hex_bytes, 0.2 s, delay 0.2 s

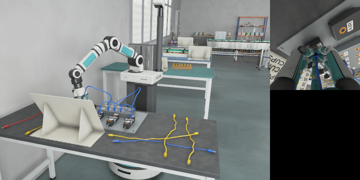R -370 601 1557, 21 97 -7, 95 -22 -21, 8, tips 0 -12 145, 15 -5 146, 8 11 145, -5 8 146, -8 -3 146. Base. Camera 1499, 0 29 96, 100 -1 0

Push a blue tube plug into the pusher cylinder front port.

7F280D811800800800E14800800800800800800800800800800800800800800800800800800
